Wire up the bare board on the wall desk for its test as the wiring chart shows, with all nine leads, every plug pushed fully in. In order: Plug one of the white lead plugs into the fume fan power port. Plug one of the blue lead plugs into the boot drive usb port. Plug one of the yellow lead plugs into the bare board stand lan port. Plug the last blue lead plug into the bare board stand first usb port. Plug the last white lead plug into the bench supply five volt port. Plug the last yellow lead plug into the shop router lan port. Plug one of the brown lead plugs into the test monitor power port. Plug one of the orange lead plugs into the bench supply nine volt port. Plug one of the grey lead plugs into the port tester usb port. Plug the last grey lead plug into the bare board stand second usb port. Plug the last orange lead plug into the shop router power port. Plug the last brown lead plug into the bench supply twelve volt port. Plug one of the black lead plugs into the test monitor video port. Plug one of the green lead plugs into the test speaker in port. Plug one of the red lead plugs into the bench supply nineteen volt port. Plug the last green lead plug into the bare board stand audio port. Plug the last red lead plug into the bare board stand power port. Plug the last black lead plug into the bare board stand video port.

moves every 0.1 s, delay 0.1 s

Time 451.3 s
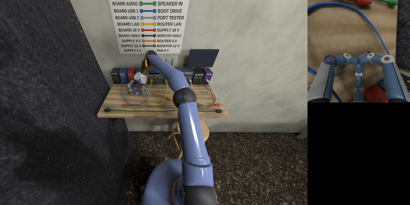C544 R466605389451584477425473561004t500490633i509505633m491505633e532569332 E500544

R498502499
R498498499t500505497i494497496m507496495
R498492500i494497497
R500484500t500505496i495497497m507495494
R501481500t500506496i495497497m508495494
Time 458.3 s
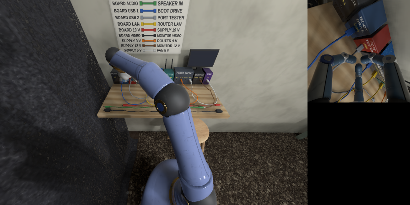C544 R462586401504579561583464542013t500485632i512507633m487507632e513545302 E500544

R527492486491480479500
R529494487489478478500
R530496488487477478500
R531496490487477478500
R530497495487477479500
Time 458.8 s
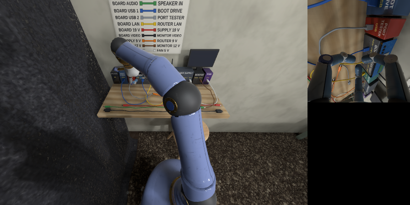C544 R478582393516586548537450578017t500483633i514508632m486508632e519541300 E500544

R530499498486476480500
R530501500485476481500
R530500501484477482500
R530500501484476483500
R529501501484476484500
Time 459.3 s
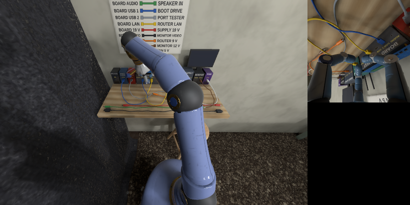C544 R495581392527590533482471594017t500483633i514508632m486508632e522543305 E500544

R530500501483475484500
R530500501482475485500
R530500501481476486500
R529500501481476487500
R529501501480476488500
